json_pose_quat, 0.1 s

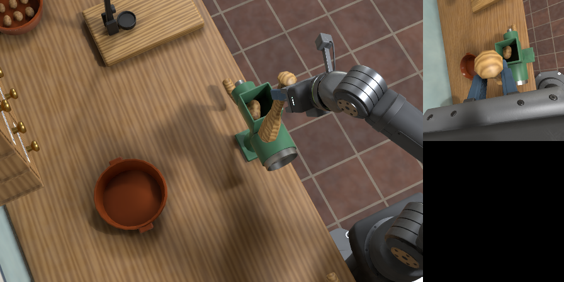R 197 -347 403, 29 -54 -79, -95 -6 -30, 24. Camera 559 104 1618, -15 -32 -94, -90 43 -1
{"arm": {"position": [0.197, -0.347, 0.403], "rotation": [0.092, 0.659, -0.678, 0.312], "gripper": 0.024}}

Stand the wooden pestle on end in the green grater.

{"arm": {"position": [0.203, -0.379, 0.430], "rotation": [0.199, 0.716, -0.593, 0.311], "gripper": 0.000}}
